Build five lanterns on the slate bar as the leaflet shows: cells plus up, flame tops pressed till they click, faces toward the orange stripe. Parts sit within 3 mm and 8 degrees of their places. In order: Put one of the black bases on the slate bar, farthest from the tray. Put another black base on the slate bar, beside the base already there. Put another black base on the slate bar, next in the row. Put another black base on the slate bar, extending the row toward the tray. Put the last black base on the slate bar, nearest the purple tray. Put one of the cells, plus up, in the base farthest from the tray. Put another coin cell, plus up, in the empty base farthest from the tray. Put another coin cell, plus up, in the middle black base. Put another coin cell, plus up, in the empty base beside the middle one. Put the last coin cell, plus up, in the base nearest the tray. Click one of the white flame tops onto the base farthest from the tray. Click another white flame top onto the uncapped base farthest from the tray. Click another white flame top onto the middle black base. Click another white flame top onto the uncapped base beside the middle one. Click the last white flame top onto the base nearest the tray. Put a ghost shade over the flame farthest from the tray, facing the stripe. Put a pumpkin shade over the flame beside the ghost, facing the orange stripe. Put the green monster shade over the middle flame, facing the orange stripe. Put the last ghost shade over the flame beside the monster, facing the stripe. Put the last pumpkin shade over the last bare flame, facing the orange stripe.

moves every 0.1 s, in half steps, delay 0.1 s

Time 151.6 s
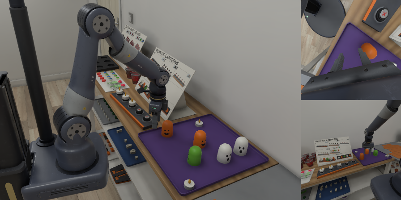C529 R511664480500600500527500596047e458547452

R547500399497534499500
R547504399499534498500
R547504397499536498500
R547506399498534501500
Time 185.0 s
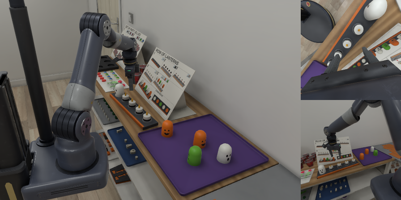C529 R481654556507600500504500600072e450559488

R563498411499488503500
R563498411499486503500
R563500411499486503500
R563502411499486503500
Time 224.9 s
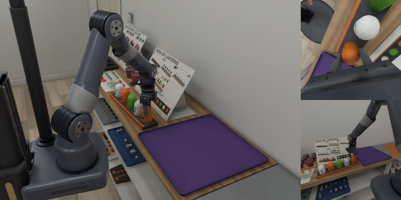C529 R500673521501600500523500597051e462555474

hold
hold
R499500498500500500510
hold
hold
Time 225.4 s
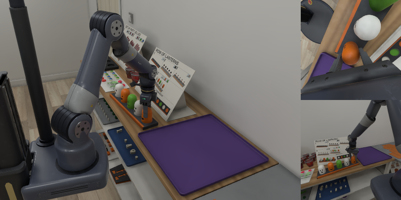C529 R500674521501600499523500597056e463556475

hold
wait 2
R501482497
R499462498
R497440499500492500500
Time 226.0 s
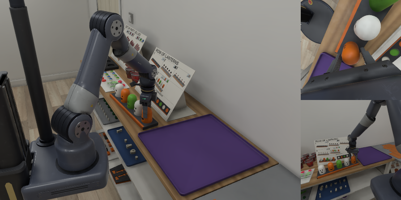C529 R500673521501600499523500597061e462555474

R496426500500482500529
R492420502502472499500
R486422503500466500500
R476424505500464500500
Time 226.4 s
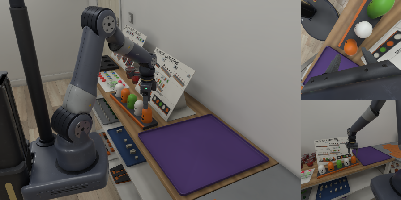C529 R499658521501600500511500599072e456550467

R464432509500464500500
R450446511500464500500
R436462516500464500500
R428482517499466503500
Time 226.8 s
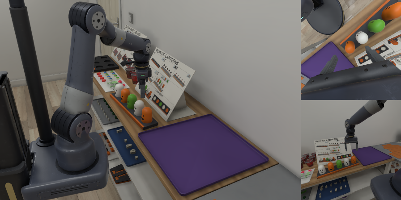C529 R489643524502600500480500598090e447546460

R428498517499470503500
R438506515500482500500
R450510511500494500500
R465514506
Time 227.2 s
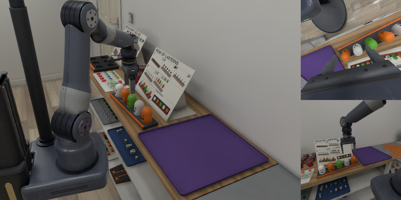C529 R476642527502600500463501593090e444545460

R481516503
R491512500
R497508499
hold
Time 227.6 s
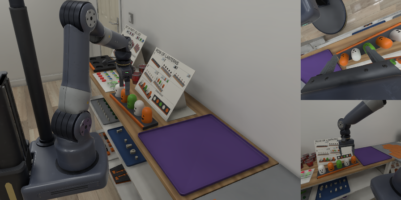C529 R471645529501600499463501593090e443546461

hold
hold
hold
hold
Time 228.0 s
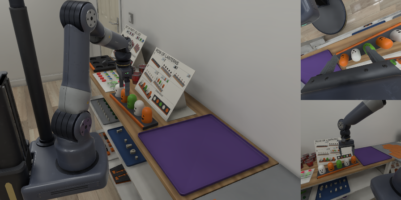C529 R471646529501600500463501593090e443546461

hold
hold
R501498497
hold
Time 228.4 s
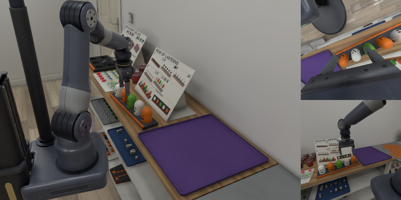C529 R471646529501600500463501593090e443546461

R501500497
R501500497
hold
hold
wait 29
done
